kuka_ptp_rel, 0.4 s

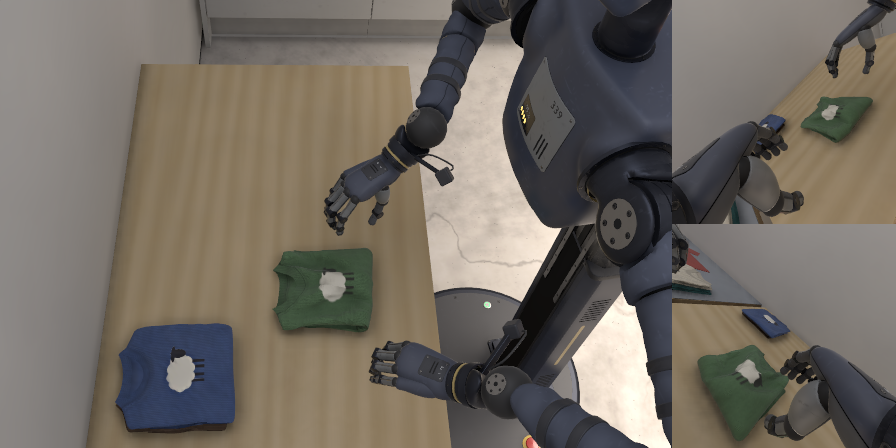R joints -7 44 -49 129 -18 -49 61, 347 -101 122, 21 20 -96, 93 26 26, 60, tips 15 9 124, 21 84 125, 4 85 125, -13 85 122, -28 87 109. L joints 17 81 -72 131 -20 -18 80, 330 210 152, 15 -22 -96, -78 57 -25, 60, tips 15 -9 124, 21 -84 125, 4 -84 125, -13 -84 121, -27 -87 109. Torso joints 851. Base. Camera 575 648 1327, -13 -53 -84, -98 18 4

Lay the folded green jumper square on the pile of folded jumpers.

R: PTP_REL {A1 -0.80, A2 0.37, A3 0.49, A4 0.28, A5 -0.60, A6 0.04, A7 0.62}
L: PTP_REL {A1 4.75, A2 -2.63, A3 -3.20, A4 -0.61, A5 7.34, A6 0.58, A7 -8.37}
L: GRIP(60.1)
SET_base({forward 4.0, left 0.1, turn_left 2.65})
